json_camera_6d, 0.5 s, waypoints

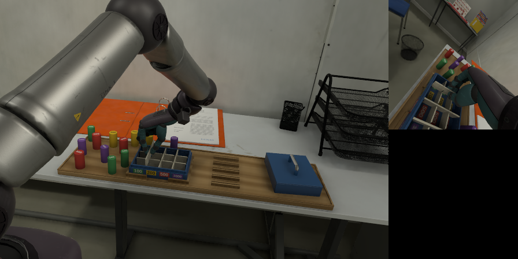R -129 58 924, -18 86 48, -97 -22 2, 0, tips 15 39 124, 24 52 126, 6 52 125, -10 43 56, -22 42 50. Base. Camera 538, 8 -89 -44
{"arm": {"position": [-0.129, 0.058, 0.924], "rotation": [-0.127, 0.467, -0.875, -0.975, -0.223, 0.023], "gripper": 0.000, "thumb": [0.015, 0.039, 0.124], "index": [0.024, 0.052, 0.126], "middle": [0.006, 0.052, 0.125], "ring": [-0.010, 0.043, 0.056], "little": [-0.022, 0.042, 0.050]}, "base": [0.000, 0.000, 0.000]}

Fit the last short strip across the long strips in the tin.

{"arm": {"position": [-0.130, 0.069, 0.931], "rotation": [-0.124, 0.430, -0.894, -0.974, -0.227, 0.026], "gripper": 0.000, "thumb": [0.016, 0.048, 0.121], "index": [0.023, 0.047, 0.124], "middle": [0.006, 0.047, 0.123], "ring": [-0.010, 0.043, 0.056], "little": [-0.022, 0.041, 0.051]}, "base": [0.000, 0.000, 0.001]}
